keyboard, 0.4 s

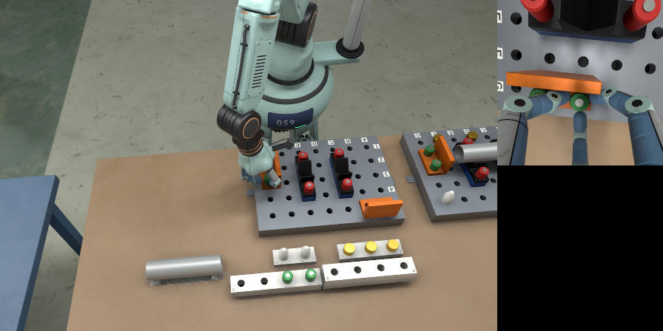R 22 886 603, 25 97 6, -32 14 -94, 27, tips 0 -23 145, 19 11 144, -18 10 144. Base. Camera 961, -2 81 59, 100 3 0

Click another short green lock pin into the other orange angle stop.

> d5 r45 s38 k4 e1 j4 z9 thumb 0 -4 1 index 4 2 2 middle -4 2 2
